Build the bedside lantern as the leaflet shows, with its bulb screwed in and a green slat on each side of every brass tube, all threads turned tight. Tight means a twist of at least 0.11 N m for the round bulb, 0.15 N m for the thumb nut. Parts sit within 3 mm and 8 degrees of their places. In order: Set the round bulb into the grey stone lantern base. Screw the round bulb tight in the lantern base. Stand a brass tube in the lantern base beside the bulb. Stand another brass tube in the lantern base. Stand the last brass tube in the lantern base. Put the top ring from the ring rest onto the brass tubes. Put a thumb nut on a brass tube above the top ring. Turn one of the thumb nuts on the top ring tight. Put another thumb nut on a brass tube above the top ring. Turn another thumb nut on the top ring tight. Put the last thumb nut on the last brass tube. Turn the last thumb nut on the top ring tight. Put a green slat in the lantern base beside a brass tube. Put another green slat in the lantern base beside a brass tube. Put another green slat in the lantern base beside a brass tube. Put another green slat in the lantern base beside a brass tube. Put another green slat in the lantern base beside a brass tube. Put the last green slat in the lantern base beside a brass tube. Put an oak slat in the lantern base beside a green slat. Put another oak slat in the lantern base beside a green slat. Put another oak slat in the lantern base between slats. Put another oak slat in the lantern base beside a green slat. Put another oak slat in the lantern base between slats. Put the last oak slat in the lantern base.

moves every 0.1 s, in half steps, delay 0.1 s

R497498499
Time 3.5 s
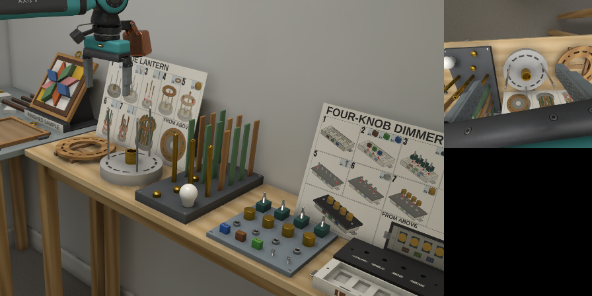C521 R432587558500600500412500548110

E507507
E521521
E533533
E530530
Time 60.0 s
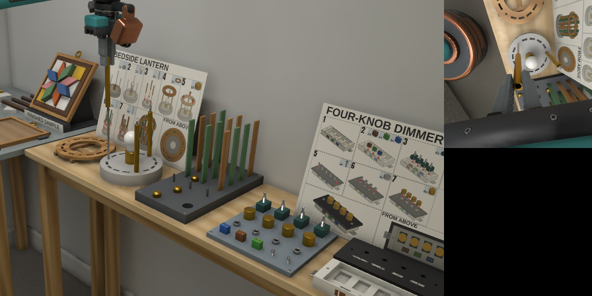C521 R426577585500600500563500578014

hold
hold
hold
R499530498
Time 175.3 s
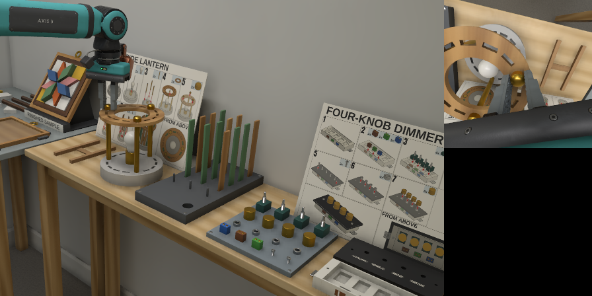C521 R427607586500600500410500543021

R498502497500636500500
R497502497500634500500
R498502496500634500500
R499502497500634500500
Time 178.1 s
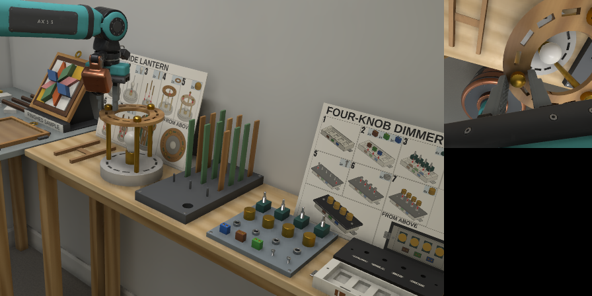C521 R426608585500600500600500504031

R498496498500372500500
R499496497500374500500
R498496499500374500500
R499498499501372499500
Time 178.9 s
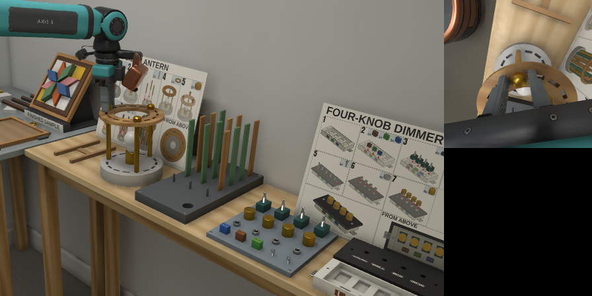C521 R426608585500600500496500600031

R498496498500374500500
R498498499500372500500
R498498499500372500500
R498498499500372500500
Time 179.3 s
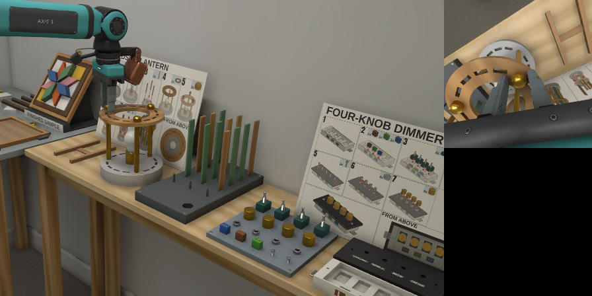C521 R426608585500600500427500568031

R499496498500374500500
R499496498500374500500
R498496499500374500500
R498498500500372502500
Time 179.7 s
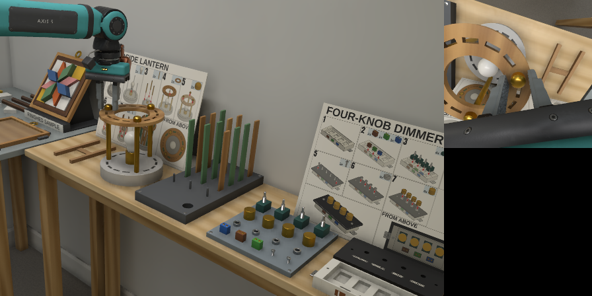C521 R426607585500600500400500497031

R498498500500372502500
R500498500500372500500
R498496499500374500500
R498496499500374500500
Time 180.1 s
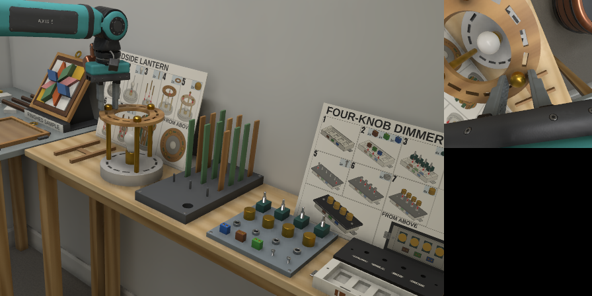C521 R427608586500600500431500427031

R499496498500374500500
R499498498500372500500
R498498499500380500500
R498498498500416500500
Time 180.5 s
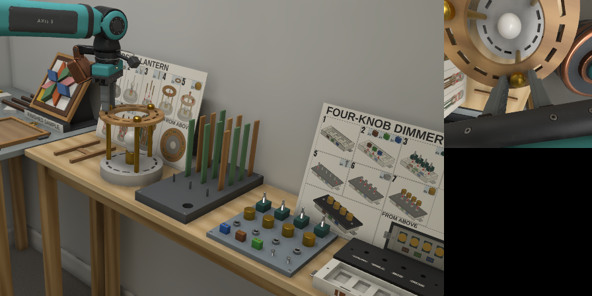C521 R427607585500600500502500400031

R498498500500458500500
hold
R498498499500498500480
hold
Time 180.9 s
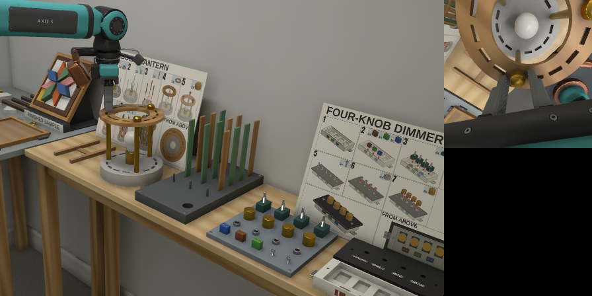C521 R426607586500600500529500404031

hold
hold
R499496498500508500500
R499496498500544500500
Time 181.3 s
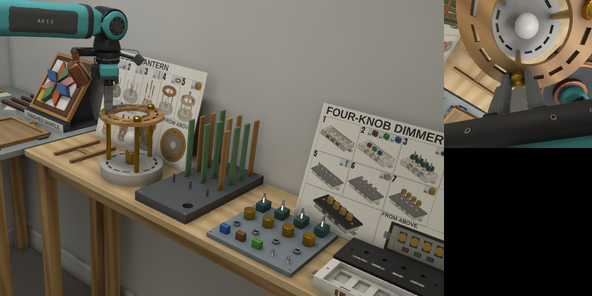C521 R426607586500600500528500404021

R499496498500584500500
R498496498500614500500
R498498498500624500500
R498496498500626500500
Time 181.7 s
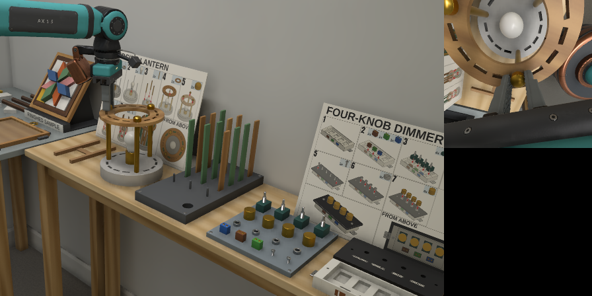C521 R426607586500600500470500405021

R497496499500626500500
R499496498500628500500
R499498498500628500500
R498496499500628500500
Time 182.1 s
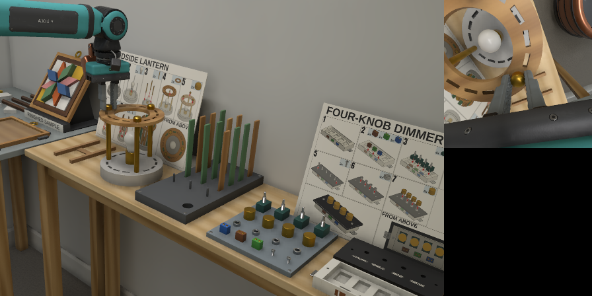C521 R426607586500600500407500463021

R498496499500626500500
R499496498500626500500
R498496498500628500500
R498498498500628500500
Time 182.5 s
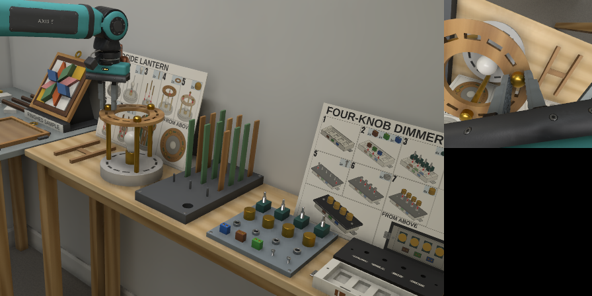C521 R426607586500600500404500529021

R499498498500628500500
R499498498500626500500
R499496498500626500500
R498496499500628500500
